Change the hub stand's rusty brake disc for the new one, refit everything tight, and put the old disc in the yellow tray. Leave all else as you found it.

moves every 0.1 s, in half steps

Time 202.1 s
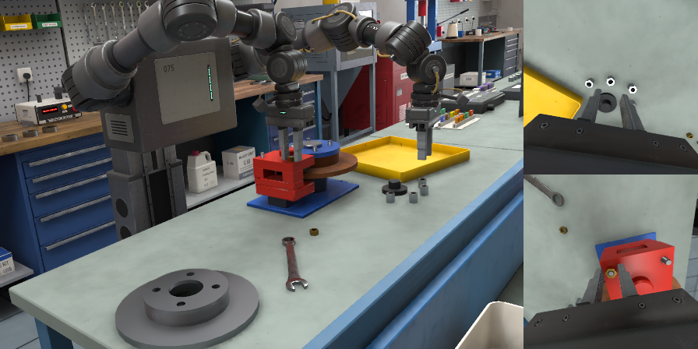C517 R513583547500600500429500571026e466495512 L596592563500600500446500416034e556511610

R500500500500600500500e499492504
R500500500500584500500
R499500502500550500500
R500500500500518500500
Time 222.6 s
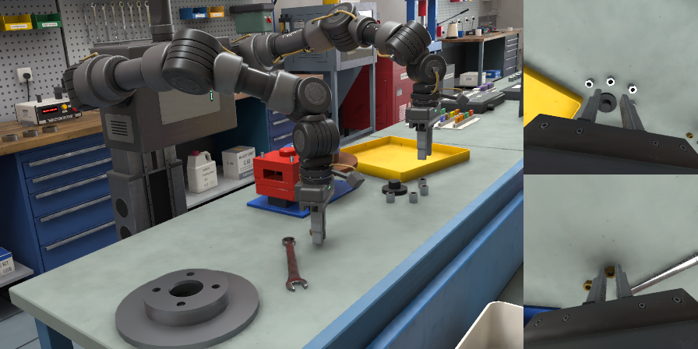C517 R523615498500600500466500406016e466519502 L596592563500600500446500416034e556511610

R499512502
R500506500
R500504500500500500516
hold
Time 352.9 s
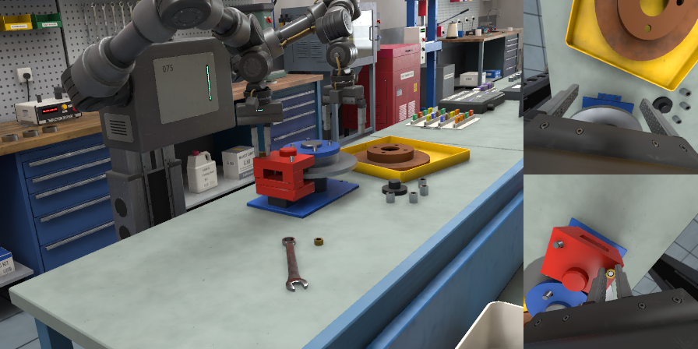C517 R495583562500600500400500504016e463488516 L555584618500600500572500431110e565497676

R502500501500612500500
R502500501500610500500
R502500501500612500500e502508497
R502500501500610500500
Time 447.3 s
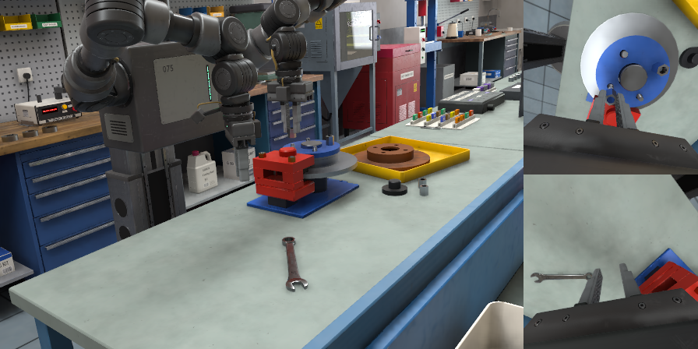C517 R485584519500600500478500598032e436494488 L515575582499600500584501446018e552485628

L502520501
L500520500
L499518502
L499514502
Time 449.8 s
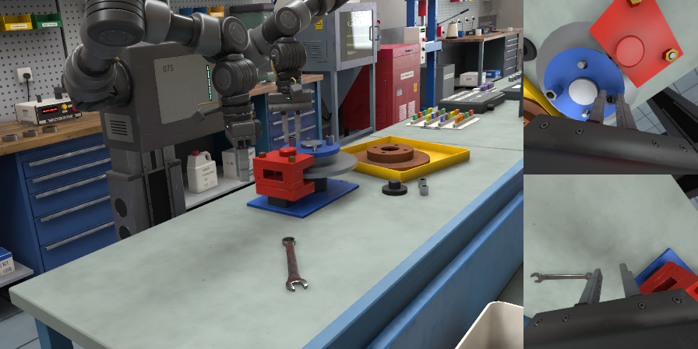C517 R485584519500600500478500598032e436494488 L515580582500600500402500519018e551486625

L497500500499612502500e499496502
L497500500499610502500
L497500500500610500500
L497500500500610500500
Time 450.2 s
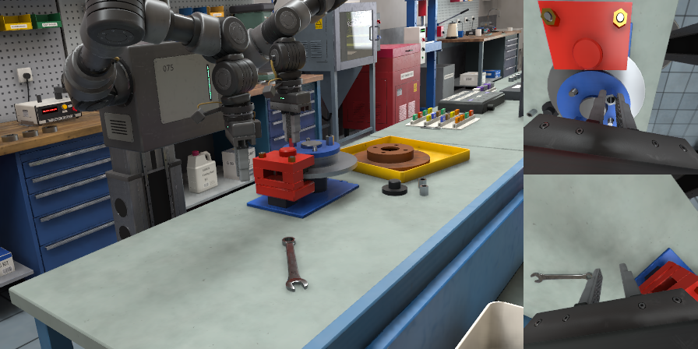C517 R485584519500600500478500598032e436494488 L515581582500600500447500585018e551485625

L499500502499610502500e498496503
L499500502500610500500
L499500502500610500500
L499500502500606500500
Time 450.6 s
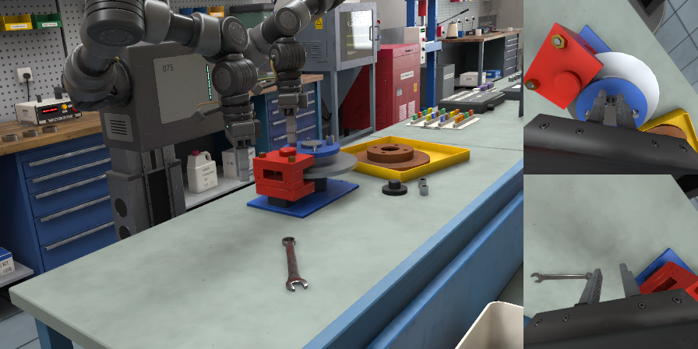C517 R485584519500600500478500598032e436494488 L515581582500600500527500596018e551485626

L499500502500584500500e499496502
L499500502502554501510
L499500502500528500500
hold
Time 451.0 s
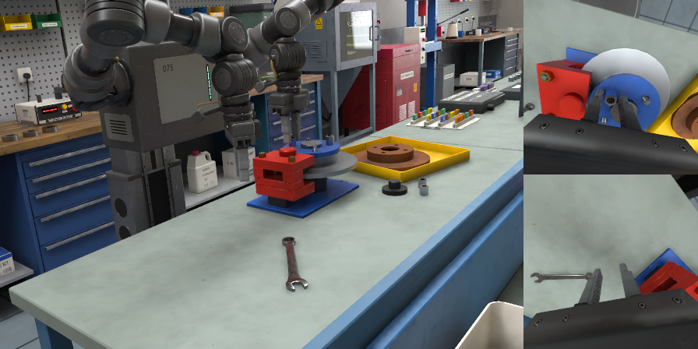C517 R485584519500600500478500598032e436494488 L515581582500600500566500575028e551484626

hold
L500500500500494500500
L500500500500464500500
L500500500500430500500
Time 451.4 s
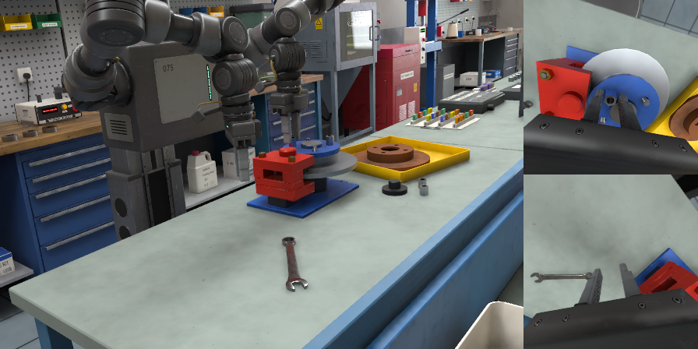C517 R485584519500600500478500598032e436494488 L515581582500600500558500581028e551485626

L500500500500406500500e502500501
L500500500500396500500
L500498500500390500500
L500498500500388500500e502502501
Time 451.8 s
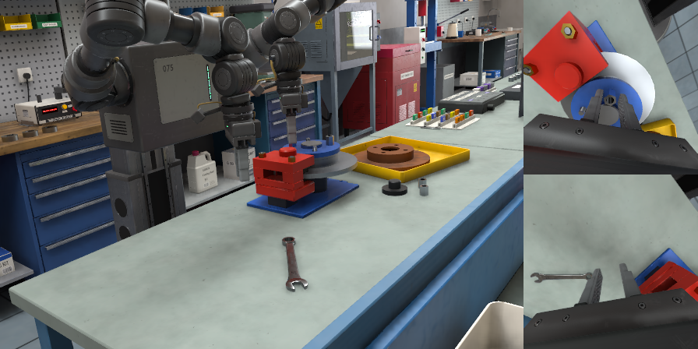C517 R485584520500600500478500598032e436494488 L515581582500600500487500599028e551485626

L500500500500388500500
L500500500500390500500e502502501
L500500500500390500500
L500500500500388500500e502500501
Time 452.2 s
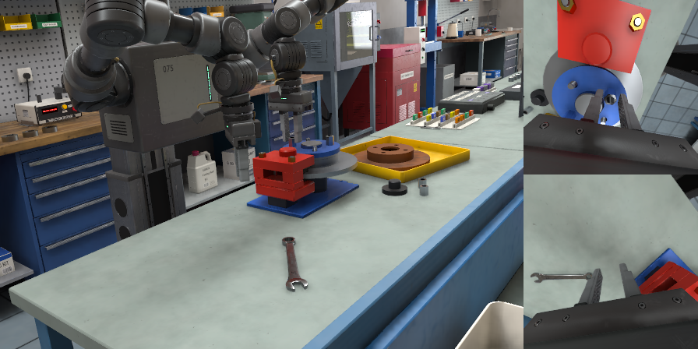C517 R485584520500600500478500598032e436494488 L515581582500600500417500556028e551486626

L500500500500388500500
L500500500500388500500
L500500500500388500500e502500501
L500500500500390500500
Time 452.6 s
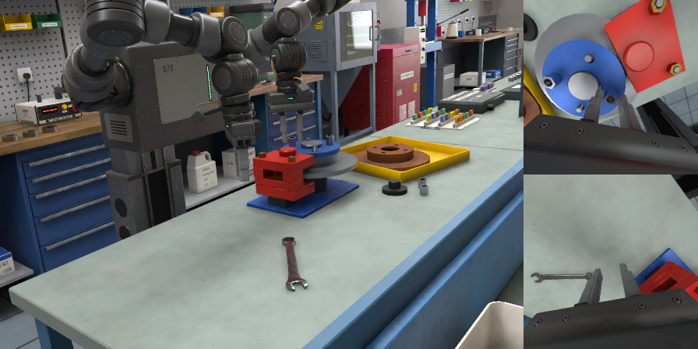C517 R485584519500600500478500598032e436494488 L515581582500600500403500476028e552487626

L497500500500390500500
L497500500500390500500
L500500500500390500500e500500500
L502500501500388500500
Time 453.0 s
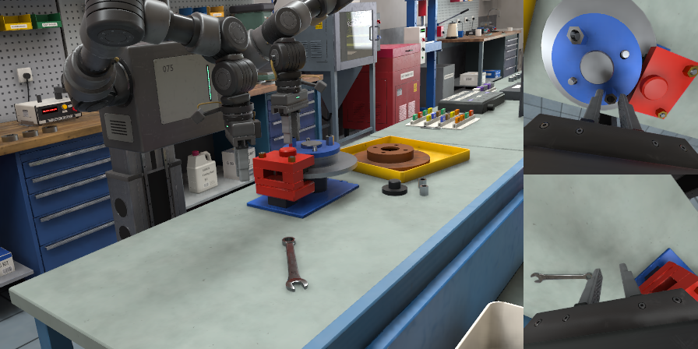C517 R485584519500600500478500598032e436494488 L515581582500600500452500412028e552487626

L500500500500390500500
L500500500500388500500e501502498
L500500500500388500500
L500500500502388501500
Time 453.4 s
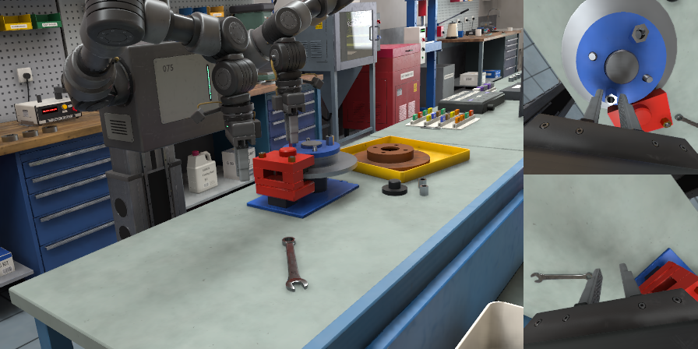C517 R485584519500600500478500598032e436494488 L515581582500600500533499406028e553488625

L500500500502390501500e500502500
L500498500500390500500
L500498500500398500500
L500500500500414500500
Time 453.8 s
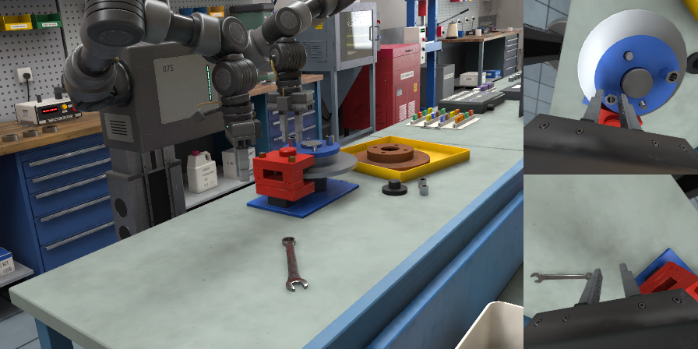C517 R485584520500600500478500598032e436494488 L515581582500600500591500458028e553489626

L500500500500450500500
L499500502500482500500
hold
L500500500500500500482
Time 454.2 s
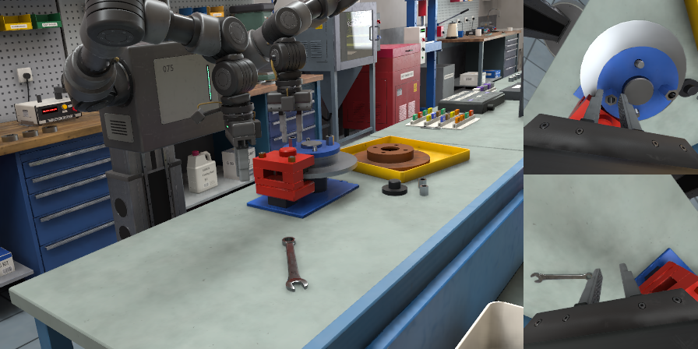C517 R485584519500600500478500598032e436494488 L515581582500600500598500479028e553489625

hold
hold
hold
hold
hold
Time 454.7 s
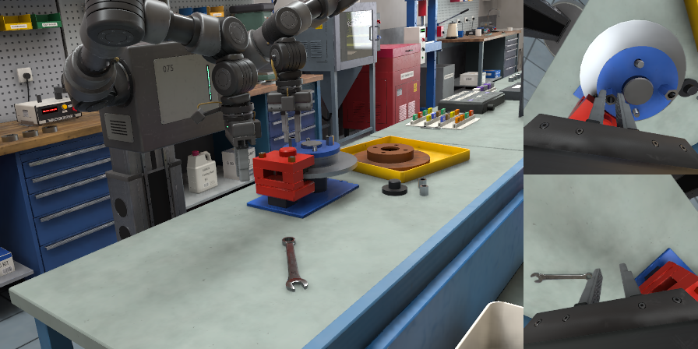C517 R485584519500600500478500598032e436494488 L515581582500600500598500480018e553489625

L499500502500536500500e496492499
L499500502500574500500
L499500502500596500500
L499500502500606500500
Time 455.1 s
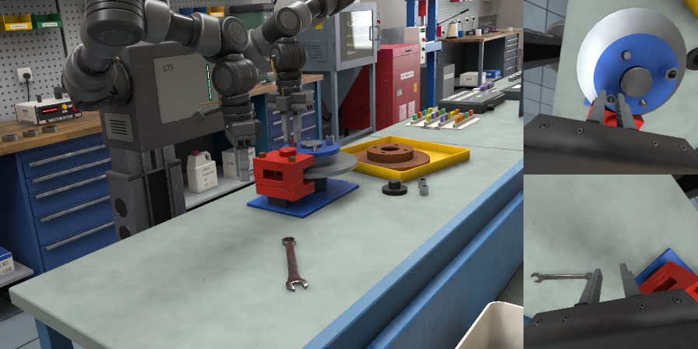C517 R485584519500600500478500598032e436494488 L515581582500600500579500438018e553488625

L499500502500610500500e496496499
L499500502500612500500
L499500502500612500500
L499500502500610500500e496496499
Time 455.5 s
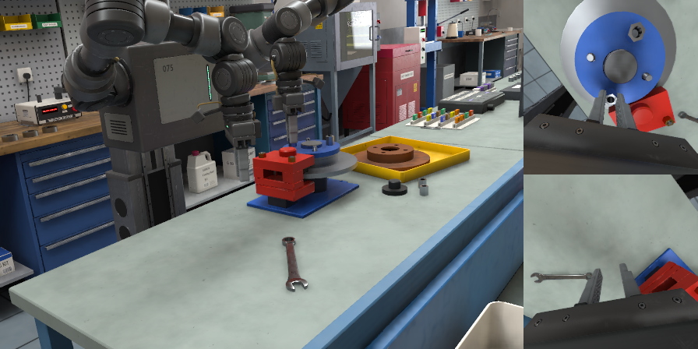C517 R485584519500600500478500598032e436494488 L515581582500600500508500400018e553488626

L499500502500612500500
L499500502500612500500
L499500502500612500500e497496500
L499500502500612500500
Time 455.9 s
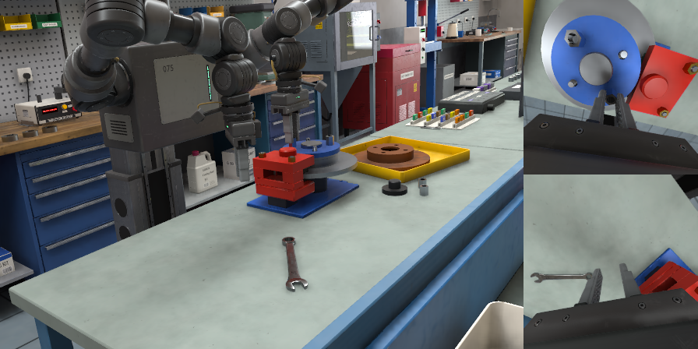C517 R485584519500600500478500598032e436494488 L515581582500600500432500427018e552487625

L499500502500612500500
L499500502500612500500e497494500
L499500502499612502500
L497500500500612500500
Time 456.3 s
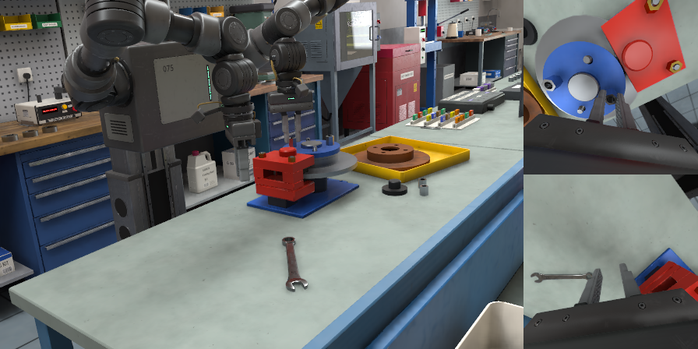C517 R485584519500600500478500598032e436494488 L515581582500600500400500501018e551486626

L497500500500612500500
L497500500499610502500e499496502
L497500500499610502500
L497500500500612500500
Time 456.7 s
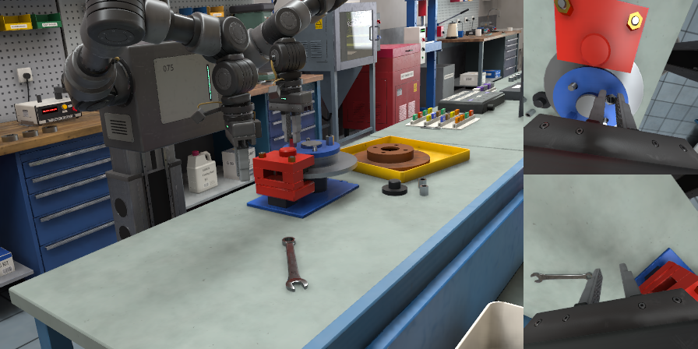C517 R485584519500600500478500598032e436494488 L515581582500600500434500575018e551486625

L499500502500612500500e499498502
L499500502500612500500
L497500500500610500500
L497500500500608500500e497496500
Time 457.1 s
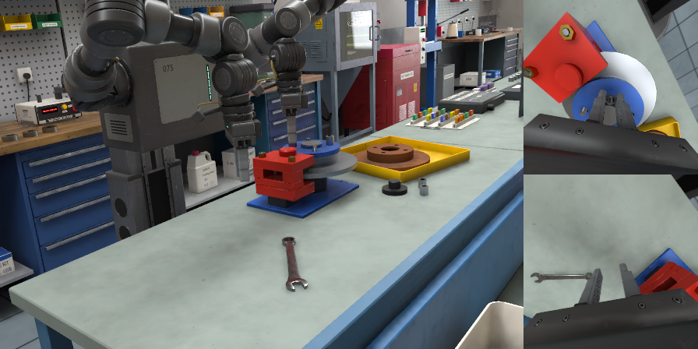C517 R485584519500600500478500598032e436494488 L515581582500600500511500599018e551485626

L497500500500602500500
L497500500500586500510
L499500502500552500500
hold
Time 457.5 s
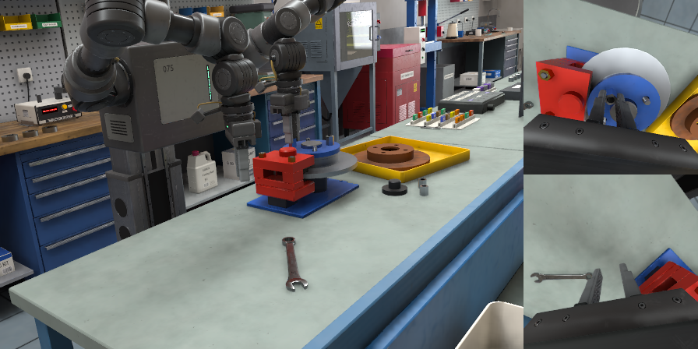C517 R485584519500600500478500598032e436494488 L515581582500600500566500575022e551485626

hold
L498500499500494500500
L500500497502464501500
L501500498500430500500e500498500
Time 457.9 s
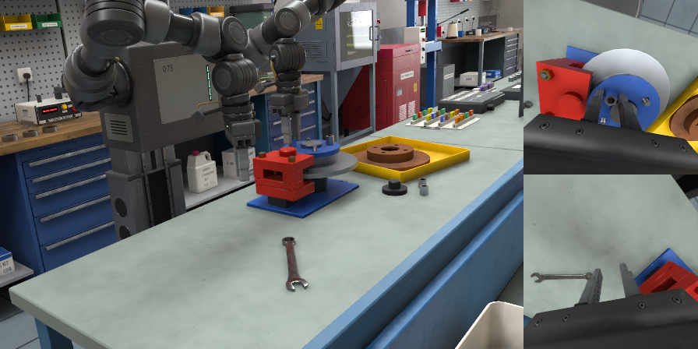C517 R485584520500600500478500598032e436494488 L515581582500600500558500581028e551485625

L500500500500406500500
L499500502500394500500
L500500500500390500500e502500501
L502500501500388500500
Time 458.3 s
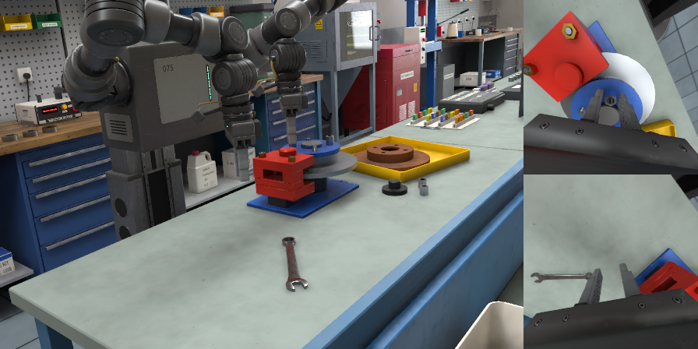C517 R485584520500600500478500598032e436494488 L515581582500600500486500599028e551485625

L500498500500390500500
L500500500500390500500
L500500500500388500500e500500500
L500500500500388500500
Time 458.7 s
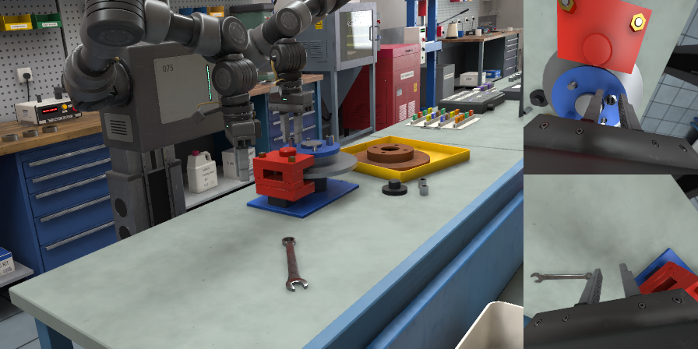C517 R485584519500600500478500598032e436494488 L515581582500600500417500556028e552486625

L499500502500390500500
L499500502500388500500e500502500
L500500500500388500500
L500500500500390500500
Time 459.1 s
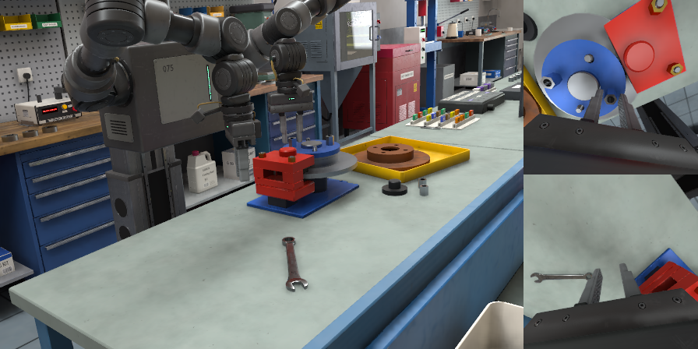C517 R485584520500600500478500598032e436494488 L515581582500600500403500476028e552487626

L500500500500390500500e500500500
L500500500500390500500
L500498500500388500500
L499498502502388501500
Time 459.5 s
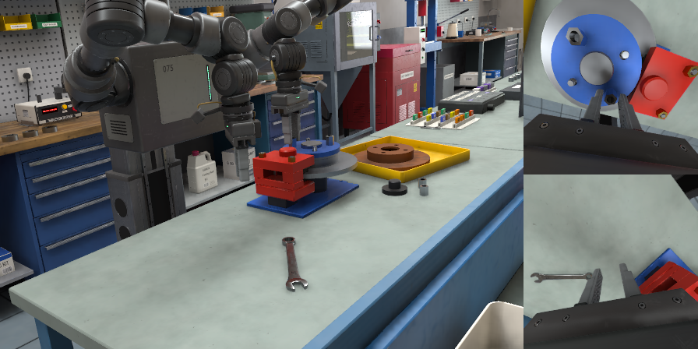C517 R485584519500600500478500598032e436494488 L515581582500600499452500412028e552487626

L500500500502388501500e498498499
L500502500500390500500
L500500500500388500500
L499500502500388500500
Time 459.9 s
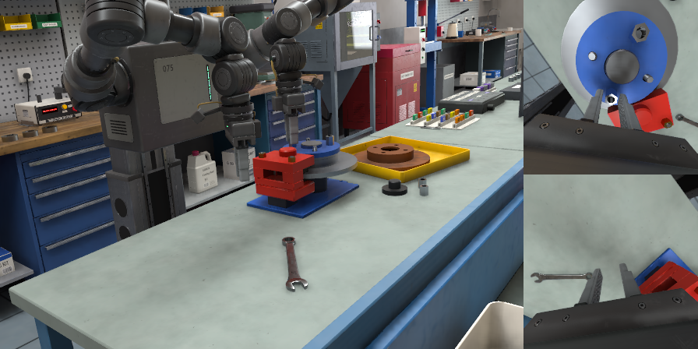C517 R485584519500600500478500598032e436494488 L515581582500600500533500406028e553488626

L500500500500390500500
L500500500500390500500e498498499
L500498500502398501500
L500498500502414501500
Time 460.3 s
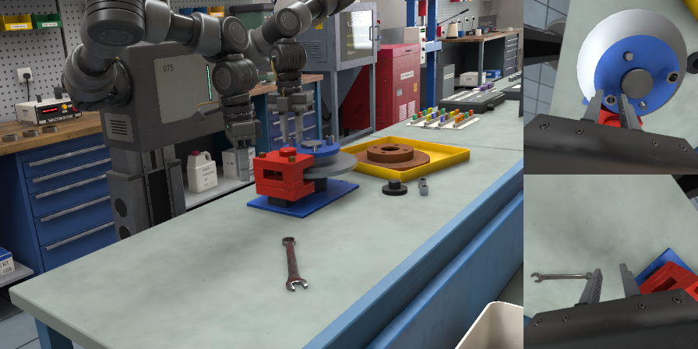C517 R485584519500600500478500598032e436494488 L515581582500600500591500458028e553488625

L500500500500450500500
L500500500500482500500
hold
L499500502500500500482
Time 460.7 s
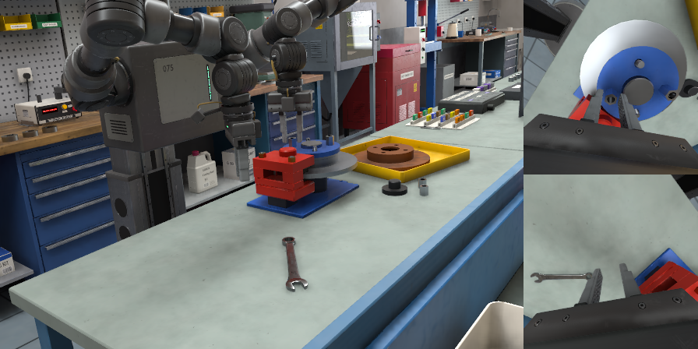C517 R485584520500600500478500598032e436494488 L515581582500600500598500480028e553489625

hold
L500500500
hold
hold
